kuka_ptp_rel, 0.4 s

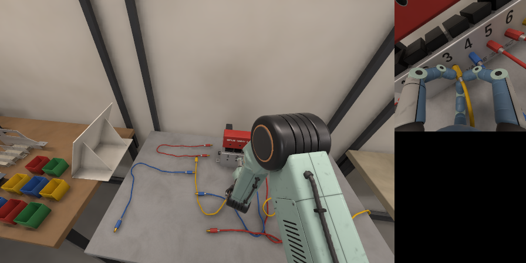R joints -17 46 125 -146 65 -40, 564 56 916, 89 -24 -38, -45 -49 -75, 12, tips 0 -17 131, 10 7 130, -11 7 131. Torso joints 305. Base. Camera 50 222 1565, 75 11 -66, 14 -99 0

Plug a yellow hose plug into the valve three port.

PTP_REL {A1 -0.51, A2 -0.93, A3 0.36, A4 0.69, A5 -0.41, A6 -0.44}
GRIP(0.0)
SET_thumb({thumb_x 0.0, thumb_y 2.1, thumb_z -1.2})
SET_index({index_x -2.1, index_y -1.2, index_z -2.1})
SET_middle({middle_x 3.2, middle_y -2.0, middle_z -2.3})
